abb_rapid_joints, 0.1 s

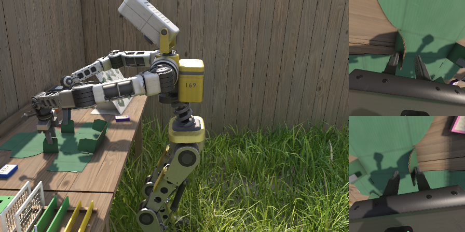R joints 86 21 -107 61 -69 61 -146, 560 -88 850, 1 30 -96, -1 -96 -30, 36. L joints 82 24 -99 61 105 -66 32, 561 115 850, 0 -29 -96, 0 -96 29, 36. Torso joints 408. Base. Camera -32 1484 1483, 2 -94 -35, -100 -3 2
T_ROB_R: MoveAbsJ [86.1,20.6,-107.4,60.5,-69.0,61.3,-145.9], vmax, fine, tool0;
T_ROB_R: g_MoveTo 36.1;
T_ROB_L: MoveAbsJ [82.2,24.4,-99.2,60.6,104.8,-66.1,31.6], vmax, fine, tool0;
T_ROB_L: g_MoveTo 35.9;
Set_torso [408.4];
Set_base [0.0,0.0,0.0];

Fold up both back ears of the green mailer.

T_ROB_R: MoveAbsJ [85.0,17.9,-107.2,58.4,-69.2,60.9,-145.2], vmax, fine, tool0;
T_ROB_R: g_MoveTo 34.0;
T_ROB_L: MoveAbsJ [81.1,21.9,-99.1,58.8,104.2,-65.4,32.4], vmax, fine, tool0;
T_ROB_L: g_MoveTo 35.8;
